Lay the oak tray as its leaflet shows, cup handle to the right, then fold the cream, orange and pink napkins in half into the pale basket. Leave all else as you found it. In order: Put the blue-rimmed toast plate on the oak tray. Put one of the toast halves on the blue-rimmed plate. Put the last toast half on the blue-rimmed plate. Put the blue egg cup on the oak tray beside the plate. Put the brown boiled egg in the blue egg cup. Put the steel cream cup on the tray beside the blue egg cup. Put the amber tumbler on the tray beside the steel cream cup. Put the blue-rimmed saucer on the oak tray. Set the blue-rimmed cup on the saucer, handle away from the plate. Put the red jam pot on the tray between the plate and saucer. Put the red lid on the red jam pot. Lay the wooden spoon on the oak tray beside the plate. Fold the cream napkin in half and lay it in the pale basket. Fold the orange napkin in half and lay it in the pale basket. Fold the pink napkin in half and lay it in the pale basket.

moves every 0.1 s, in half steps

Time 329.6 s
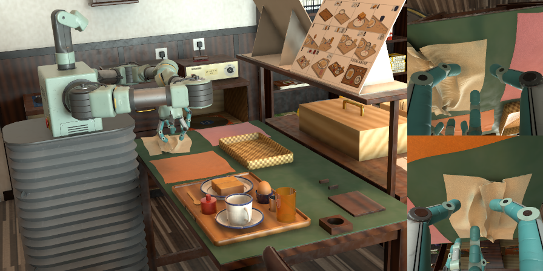C518 R461661767502597524410491542052t500466647i530517647m470517646e487602688 L468664805517598486574496567051t500534647i529483646m471483647e410617864

R534496511493496484500 L516500493504500496500
R534498511494496486500 L517500494
R534500511494494486500 L516500493504500496500
R534500511494494486500 L516500493
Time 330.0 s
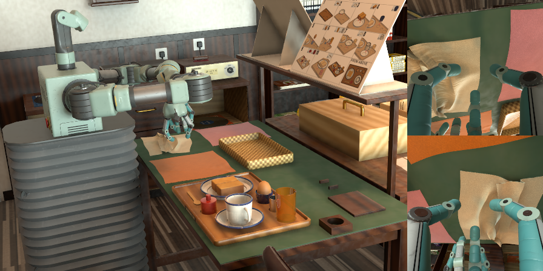C518 R467661769509598520408500539052t500466647i530517647m470517646e487599691 L471664805519598488574494567051t500534647i529483646m471483647e412617863

R531500511493494487500 L513500493503500494500
R530498510494496489500 L513500496
R526498508496496490500 L510500496
R521498507497498492500e497484514 L510500496501500499500
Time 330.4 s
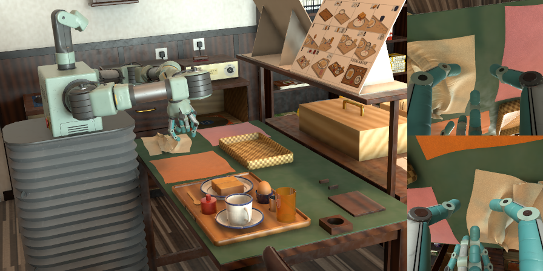C518 R472662771514597518407507537052t500466647i530517647m470517646e487596694 L473665804521597489574492567051t500534647i529483646m471483647e413617862

R516498504499498493500e497486511 L508500494
R509498503e497490511 L504498496501500499500
R504498501e499500507 L501498496501500499500
hold
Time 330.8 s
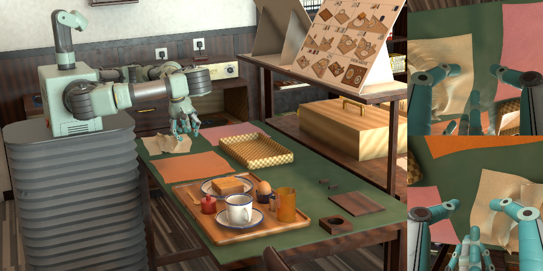C518 R474662771516597517407509536052t500466647i530517647m470517646e486594696 L474665804521597490574491567051t500534647i529483646m471483647e414617861

hold
hold
R499502499 L499500499
R499506499 L499502499
R499510499 L500506500
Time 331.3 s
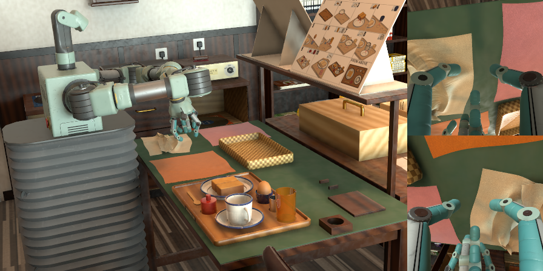C518 R474662772516597517407509536052t500466647i530517647m470517646e486595696 L474665804521597490574491566051t500534647i529483646m471483647e414617861

R499512499 L500508500
R499516499 L500510500
R499520499499500499500 L500512500
R499522499 L500512500
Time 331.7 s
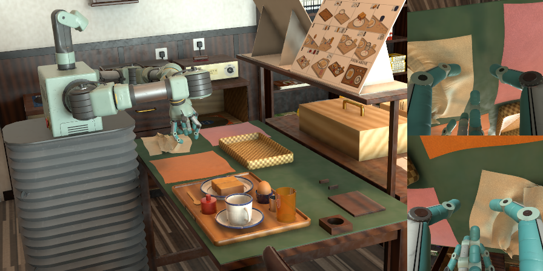C518 R474665772516597517407509536052t500466647i530517647m470517646e487596696 L474667804521597490574491566051t500534647i529483646m471483647e414618861

R499522499 L500514500
R499522499 L499512499
R499520499 L499512499
R500516500 L499510499
